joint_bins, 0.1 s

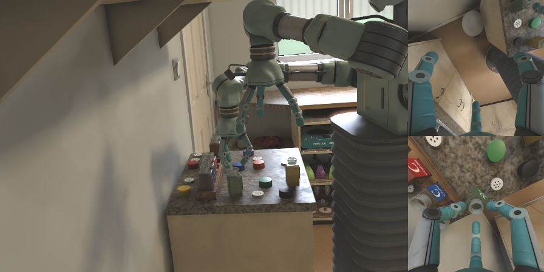R joints 95 14 -92 80 -121 109 101, 549 -33 125, 0 0 -100, -34 94 0, 45, tips 0 -30 147, 27 16 147, -26 15 147. L joints 121 40 -96 93 -111 128 -81, 483 225 316, 0 0 -100, 0 -100 0, 142, tips 0 82 147, 71 -41 147, -71 -41 147. Torso joints 370. Base. Camera 660 1161 568, -2 -96 -28, -99 5 -10

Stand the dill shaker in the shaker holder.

127 128 128 128 127 127 128 81 128 128 128 128 128 128 128 128 128 128 128 128 128 128 128 128 255 128 128 128 128 128 128 128 128 128 128 128 128 128
